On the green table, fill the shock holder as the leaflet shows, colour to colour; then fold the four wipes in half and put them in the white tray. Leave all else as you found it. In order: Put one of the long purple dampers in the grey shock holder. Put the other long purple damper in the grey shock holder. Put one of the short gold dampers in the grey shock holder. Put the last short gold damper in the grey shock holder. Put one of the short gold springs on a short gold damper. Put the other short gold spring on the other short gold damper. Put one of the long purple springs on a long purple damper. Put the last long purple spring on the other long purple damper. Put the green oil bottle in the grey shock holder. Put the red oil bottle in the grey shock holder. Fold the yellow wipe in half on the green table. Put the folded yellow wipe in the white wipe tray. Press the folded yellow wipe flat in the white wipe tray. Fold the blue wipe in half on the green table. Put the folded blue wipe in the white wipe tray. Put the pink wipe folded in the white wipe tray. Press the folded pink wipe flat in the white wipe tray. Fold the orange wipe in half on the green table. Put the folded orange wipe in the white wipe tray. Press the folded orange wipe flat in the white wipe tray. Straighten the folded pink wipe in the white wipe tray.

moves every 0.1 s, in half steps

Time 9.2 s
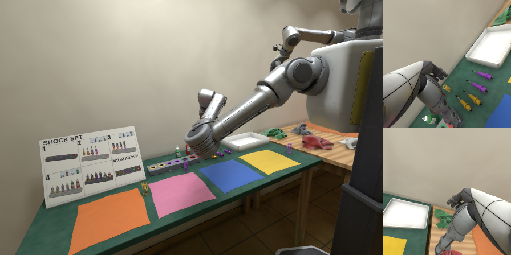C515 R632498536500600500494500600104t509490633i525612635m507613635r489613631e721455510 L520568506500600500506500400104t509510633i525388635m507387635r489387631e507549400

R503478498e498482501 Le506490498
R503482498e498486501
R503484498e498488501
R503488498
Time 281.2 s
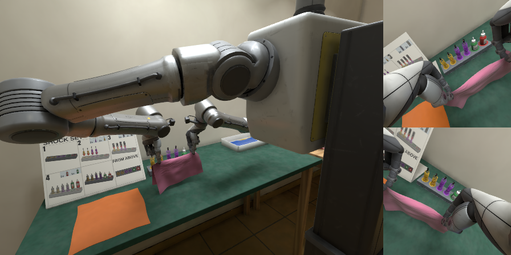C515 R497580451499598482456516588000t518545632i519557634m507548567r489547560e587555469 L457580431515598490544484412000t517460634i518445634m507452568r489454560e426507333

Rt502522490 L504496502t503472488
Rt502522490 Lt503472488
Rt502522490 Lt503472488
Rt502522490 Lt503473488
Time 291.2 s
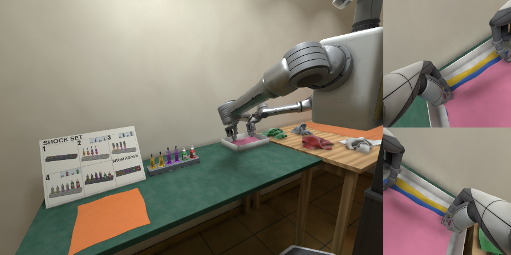C515 R612607582500598479456519588000t518546632i519557634m507548567r489547560e701539525 L573607562516598487544481412000t517460634i519445635m507452568r489454560e545537462

R491516514t502521490 L489514515t503471487
R492512513503500500500t502521490 L491512511503500500500t503471487
R493510510t502521490 L494510509t503471487
R494508505t502521490 L495508506t503471487
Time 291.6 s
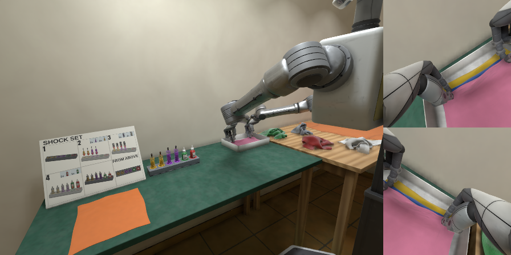C515 R611610585500598480456518588000t518546632i519557634m507548567r489547560e696540524 L571610566516598488544482412000t517460634i519445635m507452568r489454560e549537464

R497502502501500502500t502522490 Lt503471487
Rt502522490 Lt503471487
Rt502522490 Lt503471487
Rt502522490 Lt503471487
Rt502522490 Lt503471487
Rt502522490 Lt503471487
Rt502522490 L499498496t503471487
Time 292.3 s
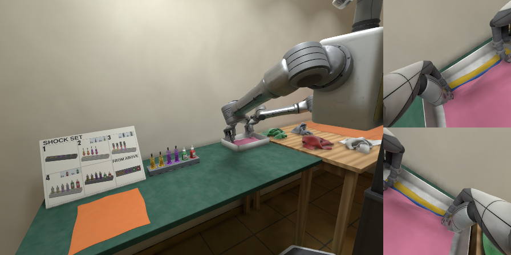C515 R610610586500598480456517588000t518546632i519557634m507548567r489547560e696540524 L571610566516598488544482412000t517460634i519445635m507452568r489454560e550538464

R498498497t502522490 L496498495t503471487
Rt502522490 L496498495t503471487
R498496497t502522490 Lt503471487
R499496496t502522490 Lt503471487
Rt502522490 Lt503471487
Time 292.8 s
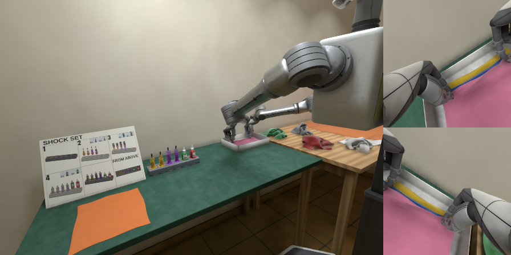C515 R610610585500598480456517588000t518546632i519557634m507548567r489547560e695540524 L571610566516598488544482412000t517460634i519445635m507452568r489454560e550538464

Rt502522490 Lt503471487
Rt502522490 Lt503471487
Rt502522490 Lt503472488i504524488
Rt502522490 Lt502482493i502514494m500501503r500501503
Rt502522490 Lt500497498i499497499m499500507r500502508
Rt502522490 Lt499505500i498488501m499501511r500501508
Rt502522490 Lt499507500i498487501r500501506
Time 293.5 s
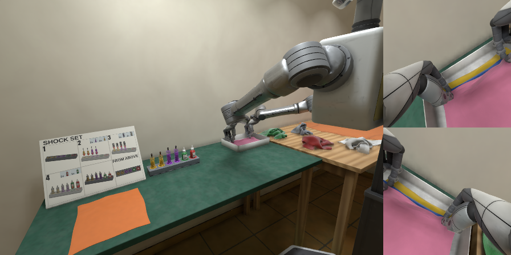C515 R610610585500598480456517588000t518546632i519557634m507548567r489547560e696540524 L571610566516598488544482412000t517460633i518442634m507452574r489456567e550538464

Rt502522490 Li499488501r500501505
Rt502522490 Lt499503500i499496500m500500502r500501503
Rt502522490 Li500499500
Rt502522490
Rt502522490
Rt502522490
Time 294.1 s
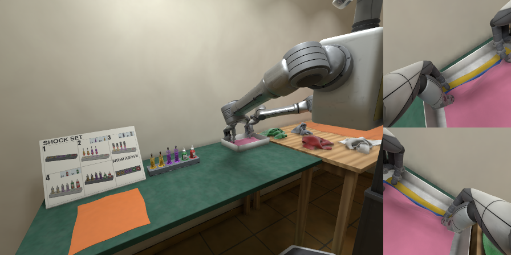C515 R610610585500598480456517588000t518546632i519557634m507548567r489547560e696540524 L571610566516598488544482412007t516466634i517432635m507453580r489456571e550538464

Rt502522490
Rt502522490
Rt502522490
Rt502522490
Rt502522490 L499496496
Rt502522490 L499490496501500502500
Rt502522490 L501486494
Rt502522490 L501482494503500500500
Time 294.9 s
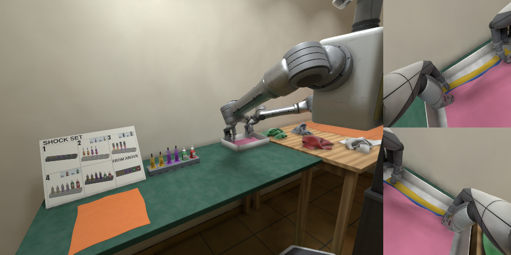C515 R610610585500598480456517588000t518546632i519557634m507548567r489547560e696540524 L571608566515598489544483412007t516466634i517432635m507453580r489456571e549537464

Rt502522490 L502480493
Rt502522490 L508480487
Rt502522490 L511484482
Rt502522490 L515490477
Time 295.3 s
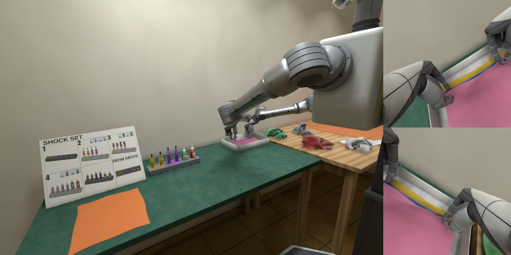C515 R610610585500598480456517588000t518546632i519557634m507548567r489547560e696540524 L573605563515598490544484412007t516466634i517432635m507453580r489456571e546537462

Rt502522490 L516494474
Rt502522490 L517498473500500500500
Rt502522490 L516498474
Rt502522490 L514496472e490504493
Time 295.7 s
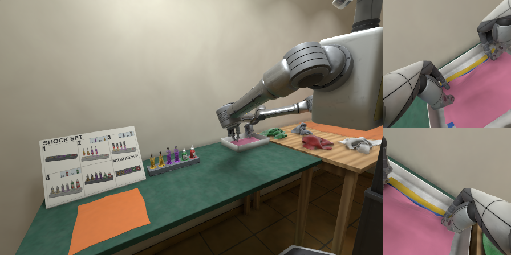C515 R610610585500598480456517588000t518546632i519557634m507548567r489547560e696540524 L576605558514598490544485412007t516466634i517432635m507453580r489456571e543540459

Rt502522490 L516498471e490502493
Rt502522490 L517500473
Rt502522490 L516500474
Rt502522490 L516500474
